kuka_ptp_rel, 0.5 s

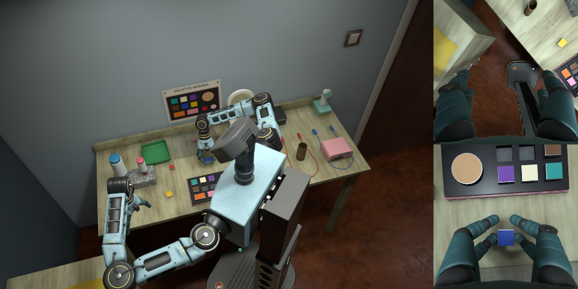R joints 65 64 -87 98 100 -76 -12, 398 -255 33, -26 30 -92, 75 66 0, 16, tips 19 -18 130, 19 14 129, -19 22 131, -19 -22 131. L joints 102 65 -90 119 -80 97 -35, 407 240 248, 0 0 -100, 0 -100 0, 112, tips 19 66 131, 19 -66 131, -19 -66 131, -19 66 131. Torso joints 687. Base. Camera -246 570 1440, 36 -52 -78, -85 -52 -5

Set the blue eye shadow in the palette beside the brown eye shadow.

R: PTP_REL {A1 2.62, A2 -2.02, A3 -1.43, A4 12.02, A5 -2.53, A6 0.66, A7 13.78}
R: GRIP(26.2)
R: SET_middle({middle_x 0.0, middle_y -1.2, middle_z 0.1})
R: SET_ring({ring_x 0.0, ring_y 1.2, ring_z 0.1})
L: PTP_REL {A1 -0.14, A2 0.02, A3 -0.10, A4 0.03, A5 -0.16, A6 -0.17, A7 -0.03}
SET_torso({t1 1.3})
